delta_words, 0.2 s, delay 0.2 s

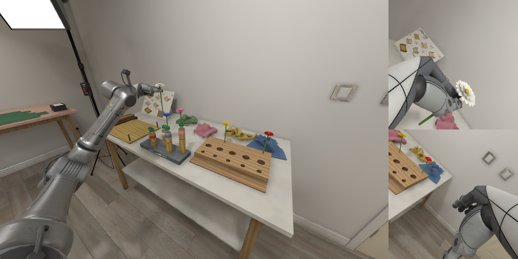R 484 150 108, 0 100 0, 36 0 93, 104, tips 9 -10 133, 25 112 135, 7 113 135, -11 113 131. L -189 130 731, 89 21 40, 40 1 -92, 0, tips 17 -41 135, 18 -56 136, 7 -48 71, -11 -46 62. Base. Head 21 27. Camera 521, 0 45 89, 100 0 0

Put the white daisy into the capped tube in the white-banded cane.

R right 0 L left 5 down 56 away 2 cw 1t500492498i501505499m500500500r500500500 B500500500
